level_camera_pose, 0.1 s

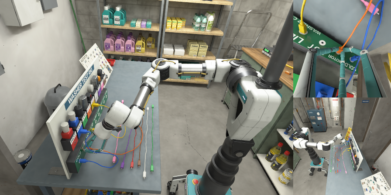R -245 703 536, -53 85 -1, 4 1 -100, 5, tips 0 -18 197, 6 2 198, 0 2 200. Base. Camera 783, 3 57 82, 100 -6 0
R439676384447585499504501400005t500500500i500500500m500500500 B500500500

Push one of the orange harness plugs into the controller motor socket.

R436676384447585498504500400073t500538483i451473465m551469459
